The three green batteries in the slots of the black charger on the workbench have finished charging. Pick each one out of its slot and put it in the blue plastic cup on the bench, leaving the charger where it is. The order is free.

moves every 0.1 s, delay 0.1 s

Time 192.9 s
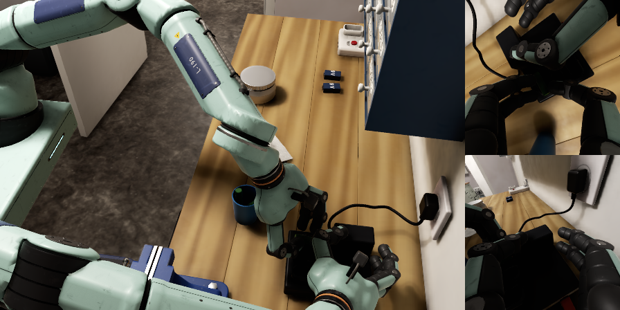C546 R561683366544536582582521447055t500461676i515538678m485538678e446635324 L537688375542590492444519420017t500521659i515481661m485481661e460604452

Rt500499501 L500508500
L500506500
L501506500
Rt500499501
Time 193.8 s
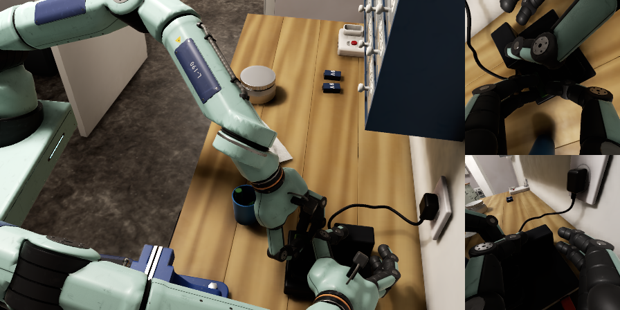C546 R561683366544536582582521447055t500461677i515538678m485538678e446636324 L537690374542590492444519420011t500516657i515485660m485481660e460605451

Lt500498501i500505500
Rt500498501 Lt500498501i500505500
Lt500497501i500505500
hold
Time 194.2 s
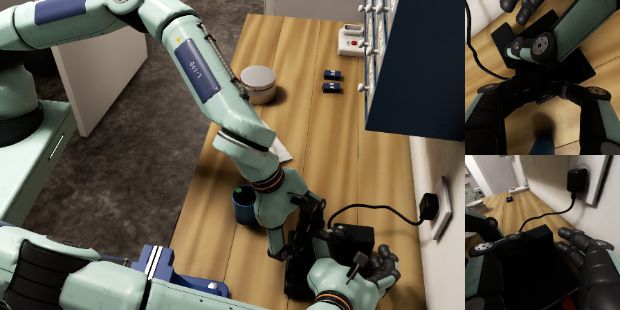C546 R561683366544536582582521447055t500461677i515538678m485538678e446636324 L537690374542590492444519420006t500514658i515491660m485481661e460605451

Lt500497501
Rt500497500 L501505501t500500499i500501499m500503498
Li500501499m500504498
Lt500499499i500502499m500505498
hold
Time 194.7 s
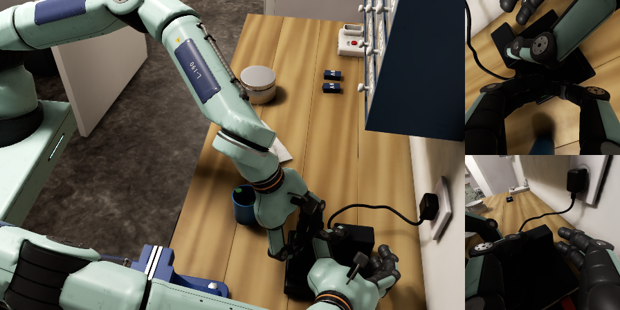C546 R561683366544536582582521447056t500460676i515538678m485538678e446636324 L537690374542590492444519420004t500513657i515494659m485481660e460605451

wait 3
L501504500
L501503500
hold
Rt500497501
hold
hold
L501502500
L501501500
L501500500
R499513501
L501499499t500496498i500501499
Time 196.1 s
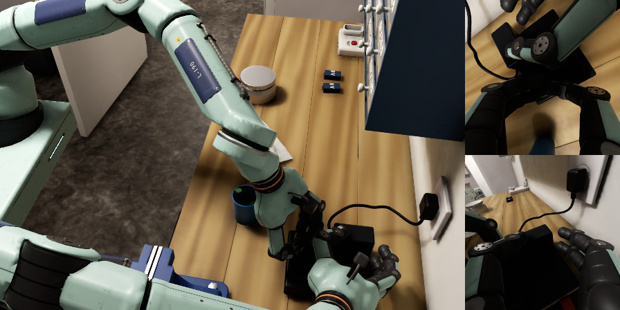C546 R561683366544536582582521447056t500460677i515538678m485538678e446636324 L537690374542591492444519420002t500513658i515495659m485482660e460605451

Lm500503499
hold
Lt500498499
L500500500i500501500
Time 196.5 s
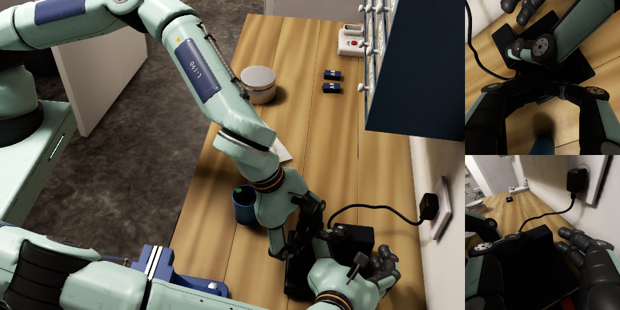C546 R561683366544536582582521447056t500460677i515538678m485538678e446636324 L537689374542591492444519420000t500512657i515496658m485483660e460605451

hold
hold
Lt500498499m500503499
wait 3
L501500501
hold
Rt500498501
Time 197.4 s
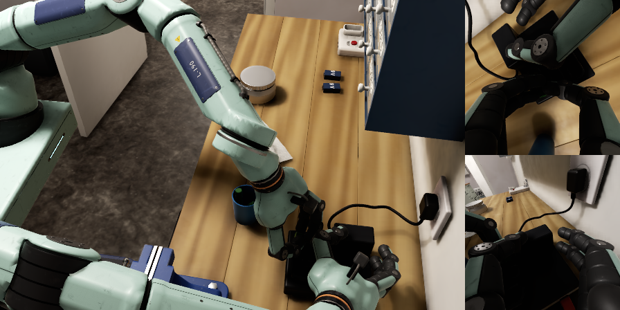C546 R561683366544536582582521447056t500460677i515538678m485538678e446636324 L537689374542591492444519420000t500512657i515496658m485483660e460605451

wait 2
L501500499
Rt500497501 L502499499
L502499499
L502499499
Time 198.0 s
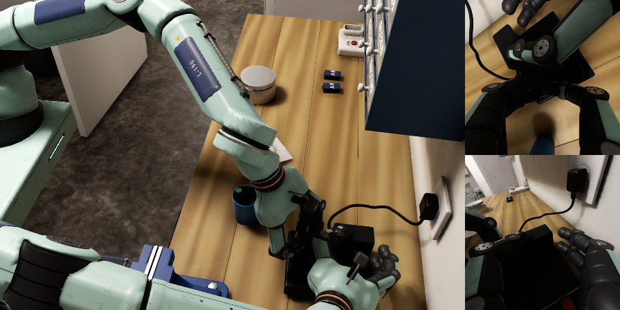C546 R561683366544536582582521447056t500460677i515538678m485538678e446636324 L537689374542591492444519420000t500512657i515496658m485483660e460605451

L502498499t500497499
L502497500
L501497500
L501497500m500504499
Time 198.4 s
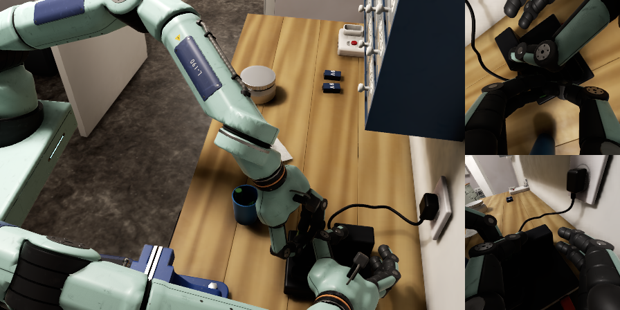C546 R561683366544536582582521447056t500460677i515538678m485538678e446636324 L538688374542591492444519420000t500511658i515496658m485483660e460605451

Li500501500
hold
Lt500497498
hold
